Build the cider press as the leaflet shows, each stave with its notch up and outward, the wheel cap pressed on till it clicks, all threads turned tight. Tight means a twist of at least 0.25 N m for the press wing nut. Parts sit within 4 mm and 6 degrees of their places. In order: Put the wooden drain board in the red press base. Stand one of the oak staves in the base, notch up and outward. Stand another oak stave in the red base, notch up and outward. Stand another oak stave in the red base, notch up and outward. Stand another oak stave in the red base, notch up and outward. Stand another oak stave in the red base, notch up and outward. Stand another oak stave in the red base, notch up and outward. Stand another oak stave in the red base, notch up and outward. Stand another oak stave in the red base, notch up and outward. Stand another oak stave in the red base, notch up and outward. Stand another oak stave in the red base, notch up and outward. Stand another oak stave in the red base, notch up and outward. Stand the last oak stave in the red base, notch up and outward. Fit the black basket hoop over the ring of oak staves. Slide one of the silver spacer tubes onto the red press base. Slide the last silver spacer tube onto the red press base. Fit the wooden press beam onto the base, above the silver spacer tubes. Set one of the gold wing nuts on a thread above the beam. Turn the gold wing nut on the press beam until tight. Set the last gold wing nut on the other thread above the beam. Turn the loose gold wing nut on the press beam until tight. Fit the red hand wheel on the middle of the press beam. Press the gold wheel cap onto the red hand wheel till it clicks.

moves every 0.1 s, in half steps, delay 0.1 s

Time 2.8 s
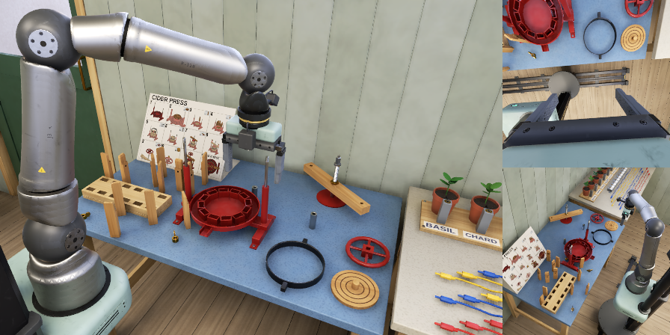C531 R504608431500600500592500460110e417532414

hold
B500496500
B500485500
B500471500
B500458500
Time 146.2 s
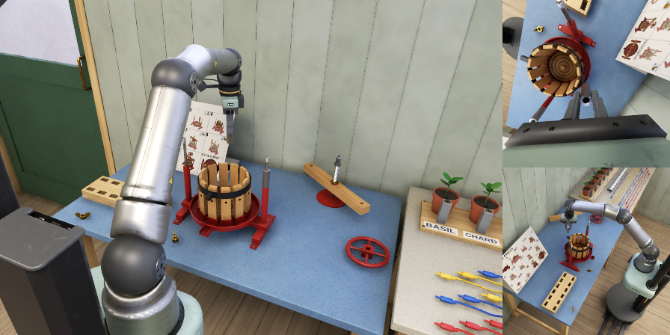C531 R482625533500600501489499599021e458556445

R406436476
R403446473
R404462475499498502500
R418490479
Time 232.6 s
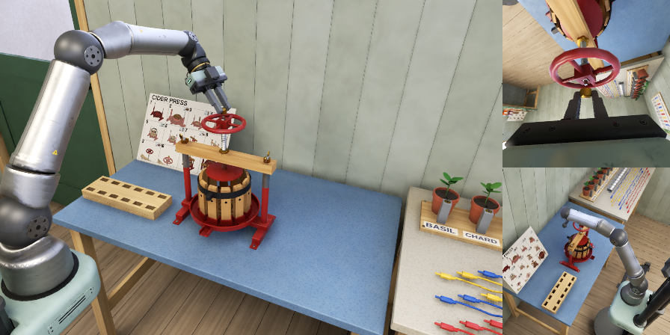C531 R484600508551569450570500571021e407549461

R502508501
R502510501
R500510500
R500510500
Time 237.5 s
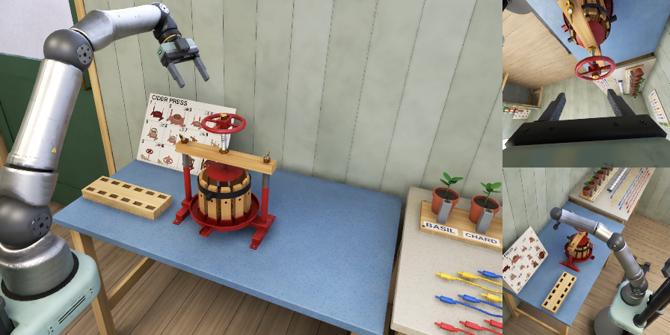C531 R462583519551570449571499571080e400550465

done
